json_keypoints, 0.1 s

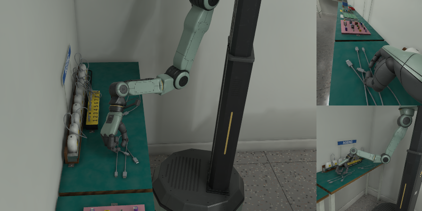R 364 494 20, -33 15 -93, 41 91 0, 5, tips 22 39 129, 24 74 130, 8 52 90, -13 49 80. Base. Camera 44 1732 1114, 11 -82 -56, -99 -15 4
{"arm": {"points": [403.5, 477.0, 132.2, 358.5, 483.2, 20.4, 368.7, 505.8, 20.3], "thumb": [22.3, 39.3, 128.8], "index": [24.3, 73.9, 130.3], "middle": [8.1, 52.3, 89.7], "ring": [-13.4, 48.5, 79.9]}, "base": [0.0, 0.0, 0.000]}

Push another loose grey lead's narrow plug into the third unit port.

{"arm": {"points": [398.3, 478.7, 118.1, 353.5, 485.2, 6.2, 363.7, 507.8, 6.2], "thumb": [22.3, 38.7, 128.4], "index": [24.0, 74.3, 130.6], "middle": [8.1, 52.4, 89.4], "ring": [-13.4, 48.4, 79.3]}, "base": [0.1, 0.0, 0.000]}
